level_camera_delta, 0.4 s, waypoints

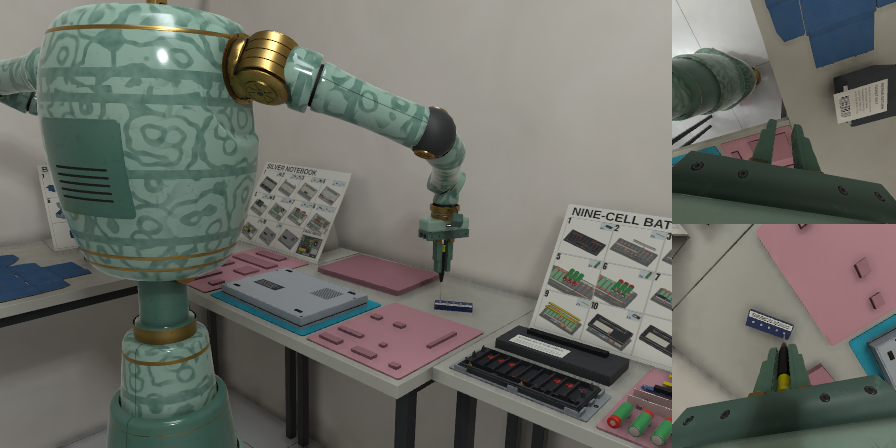R 259 403 1306, 1 100 0, -93 1 -37, 14. L -585 307 1502, 0 100 1, -25 -1 97, 22. Base. Camera 506, 0 22 97, 100 -1 0

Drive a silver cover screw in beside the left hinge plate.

R500497500499500500487 L500500500
